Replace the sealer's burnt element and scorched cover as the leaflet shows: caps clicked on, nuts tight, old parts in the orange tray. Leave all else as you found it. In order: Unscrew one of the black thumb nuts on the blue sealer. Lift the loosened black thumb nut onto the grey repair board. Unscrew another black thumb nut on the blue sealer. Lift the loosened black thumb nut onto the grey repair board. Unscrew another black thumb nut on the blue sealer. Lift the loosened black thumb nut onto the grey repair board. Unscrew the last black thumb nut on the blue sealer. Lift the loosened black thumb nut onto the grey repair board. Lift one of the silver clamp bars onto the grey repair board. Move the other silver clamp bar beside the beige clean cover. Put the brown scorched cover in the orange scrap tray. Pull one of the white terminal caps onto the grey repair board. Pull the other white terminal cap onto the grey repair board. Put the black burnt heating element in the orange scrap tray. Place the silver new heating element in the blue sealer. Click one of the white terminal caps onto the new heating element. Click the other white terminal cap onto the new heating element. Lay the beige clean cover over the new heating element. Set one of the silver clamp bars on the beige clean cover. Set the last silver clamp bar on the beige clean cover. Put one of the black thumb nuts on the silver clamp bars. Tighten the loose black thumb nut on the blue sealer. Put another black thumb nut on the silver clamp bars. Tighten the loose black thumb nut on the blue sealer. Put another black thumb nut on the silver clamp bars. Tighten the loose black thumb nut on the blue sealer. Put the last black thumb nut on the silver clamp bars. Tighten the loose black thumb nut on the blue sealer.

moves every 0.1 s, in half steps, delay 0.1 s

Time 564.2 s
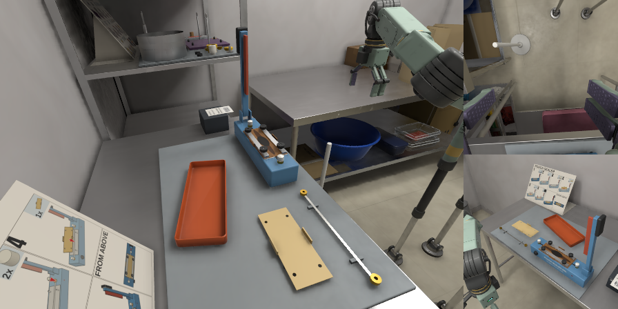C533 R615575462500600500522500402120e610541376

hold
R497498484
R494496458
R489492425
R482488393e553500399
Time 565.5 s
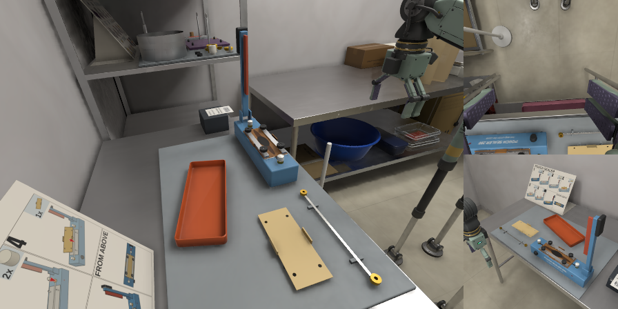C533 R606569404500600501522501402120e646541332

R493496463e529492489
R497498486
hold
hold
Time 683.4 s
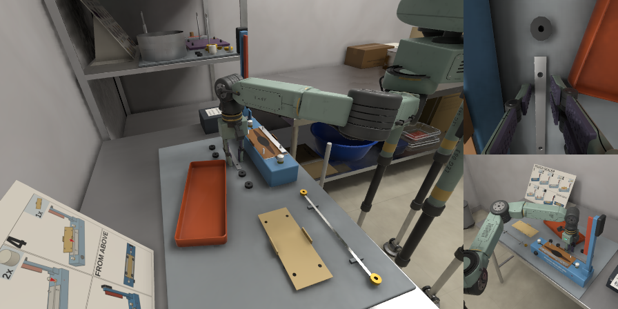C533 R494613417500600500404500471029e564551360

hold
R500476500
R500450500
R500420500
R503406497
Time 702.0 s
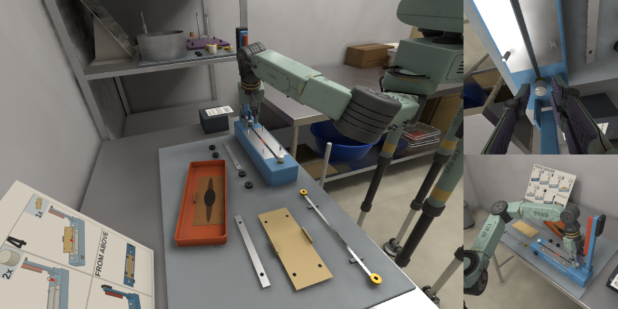C533 R510593451498595531400500495031e564552361

hold
hold
hold
hold
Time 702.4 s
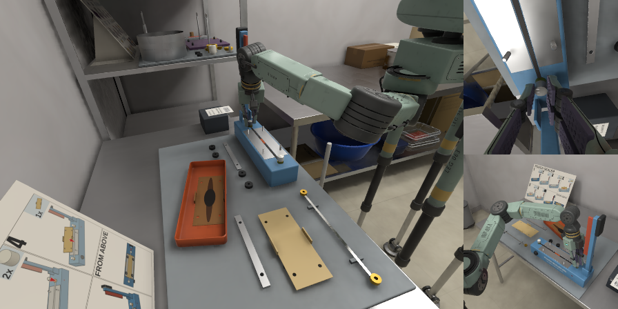C533 R510593451498595531400500495018e564552361

hold
hold
hold
hold
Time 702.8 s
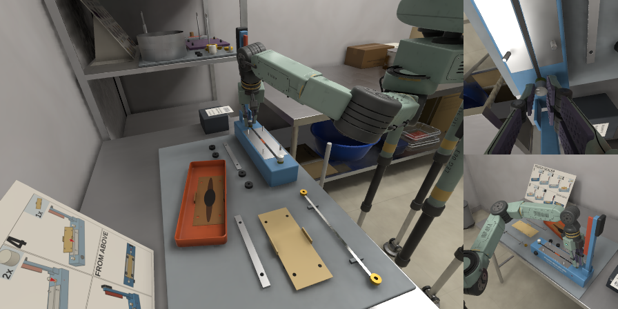C533 R510593451498595531400500495017e564552361

R500498500
R500494500
R500492500
R500488500
R499488498
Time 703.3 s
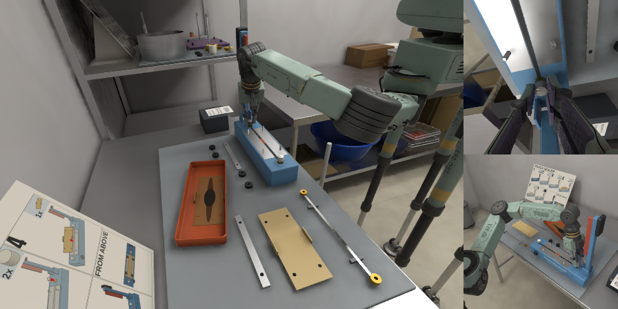C533 R510592451498595531400500495017e564552361

R500494500
R500494500
R500492500
R500490500
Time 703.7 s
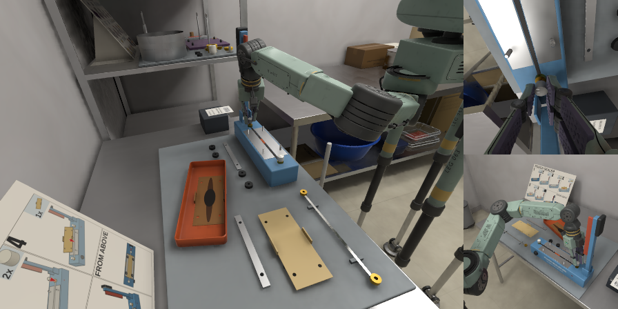C533 R510590451498595531400500495017e564551361

R500490500
hold
hold
hold
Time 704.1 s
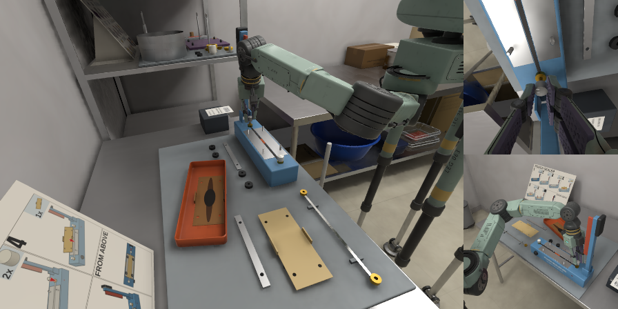C533 R510589451498595531400500495017e564550362

R500494485500498500500
R496488472500496500500
R473488470500492500500
R444490481500490500500
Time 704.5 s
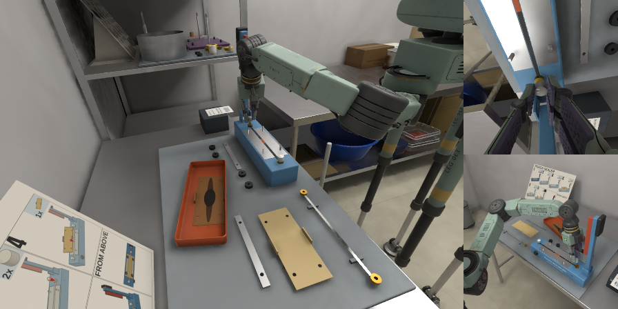C533 R509587448498595531400500493017e565550360

R415494500500488500500e461502538
R395500518500486500500
R386514529500486500500
R391532532499486502500
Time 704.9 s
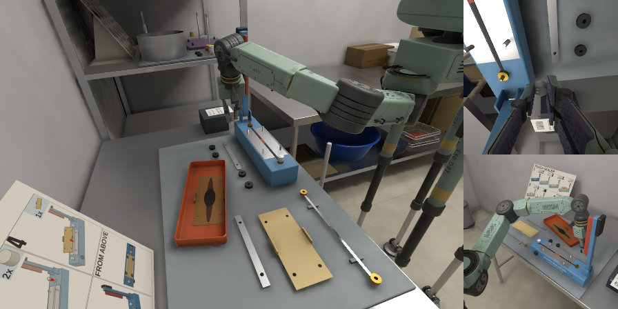C533 R490586448496595531401501484017e558550368

R410560528499484504500
R435582521499484504500
R464586511501488502500
R483578505501490502500
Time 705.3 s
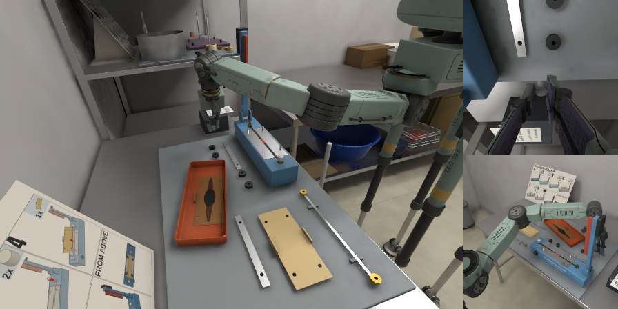C533 R473600453493595530403500474017e549554380

R496558501
R500540500
R500522500
R500508500500500500514
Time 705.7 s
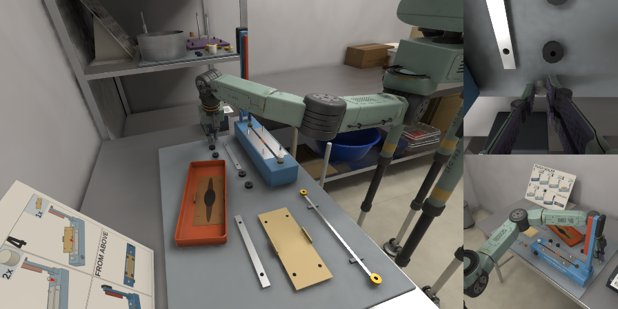C533 R472611454491595530404500471017e548560379

hold
hold
hold
hold
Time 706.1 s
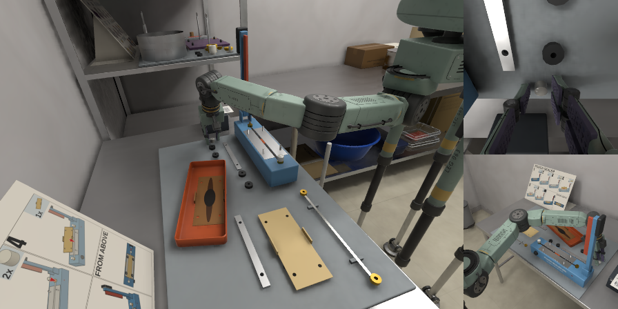C533 R472611454491595530404500471031e548560379

hold
R500478500
R504452499498500499500
R511424488493500498500
R520406475491500496500e511452503
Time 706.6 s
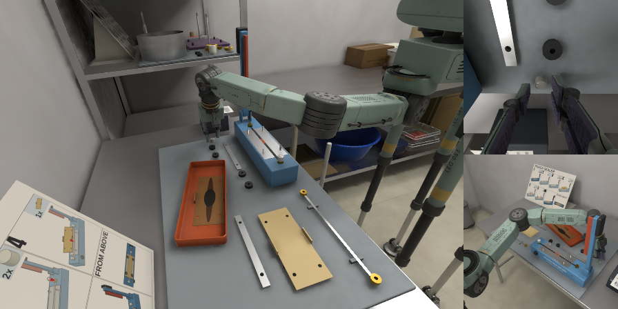C533 R472607454491595529404500471031e548558379

R538406458489500497500
R555418438488500495500
R569440422488500495500
R577458413488500495500
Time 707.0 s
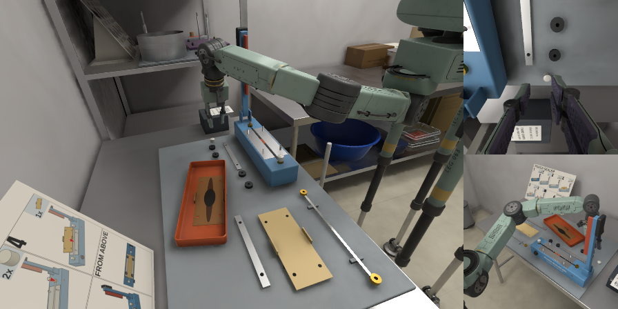C533 R480588445493597522404500471031e553547376

R580476410488500495500
R584486409488500495500
R583494407490500495500
R581500408490500495500e578500438
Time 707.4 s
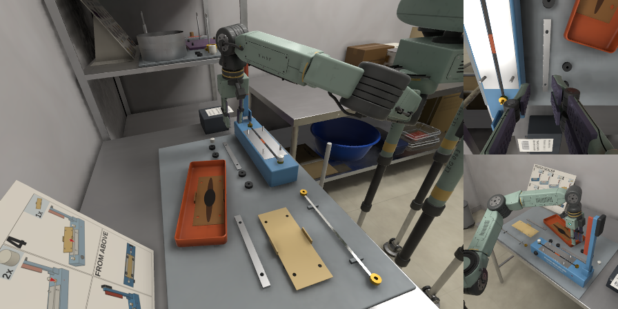C533 R497581426495599514404499470031e568541362

R583504407490502495500
R585506406490502495500
R581508412492500494500
R572512419492500494500
